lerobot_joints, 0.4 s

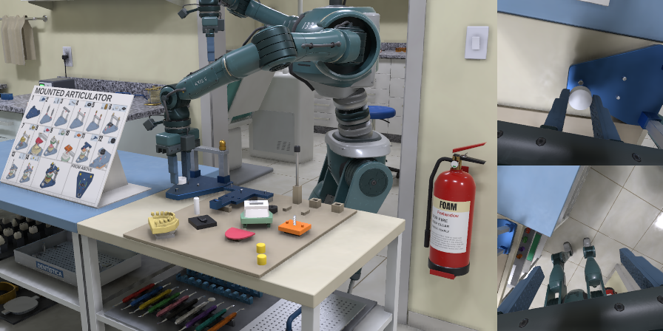R joints 117 37 -92 106 -65 98 -109, 398 -124 1191, 0 0 -100, 0 -100 0, 110. L joints 96 49 -119 90 95 -66 -5, 491 295 919, -1 0 -100, -69 -73 1, 31. Torso joints 460. Base. Camera 416 1707 1332, -7 -96 -26, -100 8 -2
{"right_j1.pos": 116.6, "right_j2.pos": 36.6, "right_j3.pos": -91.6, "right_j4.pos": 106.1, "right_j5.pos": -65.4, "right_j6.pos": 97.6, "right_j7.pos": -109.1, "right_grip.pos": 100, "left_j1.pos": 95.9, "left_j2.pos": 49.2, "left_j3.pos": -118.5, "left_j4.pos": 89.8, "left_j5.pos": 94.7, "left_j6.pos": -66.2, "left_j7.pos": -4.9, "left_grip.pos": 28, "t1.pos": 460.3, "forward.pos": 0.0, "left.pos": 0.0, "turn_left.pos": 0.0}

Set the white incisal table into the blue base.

{"right_j1.pos": 116.5, "right_j2.pos": 36.6, "right_j3.pos": -91.6, "right_j4.pos": 106.1, "right_j5.pos": -65.5, "right_j6.pos": 97.6, "right_j7.pos": -109.1, "right_grip.pos": 100, "left_j1.pos": 94.2, "left_j2.pos": 46.6, "left_j3.pos": -118.0, "left_j4.pos": 86.8, "left_j5.pos": 94.6, "left_j6.pos": -65.2, "left_j7.pos": -1.4, "left_grip.pos": 0, "t1.pos": 460.5, "forward.pos": 0.0, "left.pos": 0.0, "turn_left.pos": 0.0}
